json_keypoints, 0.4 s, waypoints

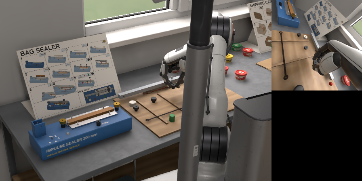R 650 -229 73, 0 0 -100, 62 78 0, 13, tips 21 49 176, 34 83 178, 9 83 177, -14 61 80, -31 59 73. Base. Camera -729 631 887, 80 -39 -47, -43 -90 1
{"arm": {"points": [649.8, -229.7, 193.1, 639.6, -242.3, 73.1, 660.1, -216.5, 73.1], "thumb": [21.2, 48.7, 175.8], "index": [34.2, 83.1, 177.7], "middle": [9.0, 82.9, 177.1], "ring": [-14.2, 61.2, 79.7], "little": [-30.9, 59.2, 72.6]}, "base": [0.0, 0.0, 0.000]}

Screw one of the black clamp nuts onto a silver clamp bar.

{"arm": {"points": [624.5, -99.1, 219.5, 622.7, -109.3, 99.5, 626.8, -89.7, 99.5], "thumb": [23.2, 61.0, 171.7], "index": [32.5, 75.4, 175.2], "middle": [8.8, 77.4, 174.9], "ring": [-14.4, 61.7, 79.3], "little": [-30.3, 59.1, 72.7]}, "base": [0.1, 0.0, 0.000]}
